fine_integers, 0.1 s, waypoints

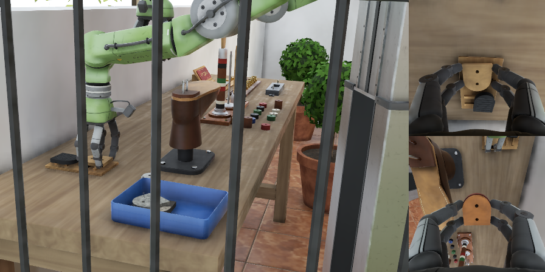R 432 -201 1047, 0 0 -100, 95 -32 0, 46, tips 18 -31 146, 18 31 146, -18 32 146, -18 -32 146. L 555 -29 817, 1 1 -100, 31 95 1, 52, tips 19 34 147, 18 -34 147, -18 -32 147, -18 37 146. Base. Camera 376 1065 1195, -6 -96 -28, -100 5 4
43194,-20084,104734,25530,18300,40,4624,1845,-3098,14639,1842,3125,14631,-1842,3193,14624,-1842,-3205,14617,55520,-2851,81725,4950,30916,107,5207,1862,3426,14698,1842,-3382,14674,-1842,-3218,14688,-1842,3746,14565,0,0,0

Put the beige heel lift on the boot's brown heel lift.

43248,-20113,104707,25511,18294,49,3141,1843,-2183,14464,1842,1827,14375,-1842,1823,14359,-1842,-1877,14344,55329,-2876,81603,4953,30971,-26,3620,1859,2585,14491,1842,-2351,14473,-1842,-2331,14492,-1842,2647,14466,38,-28,1
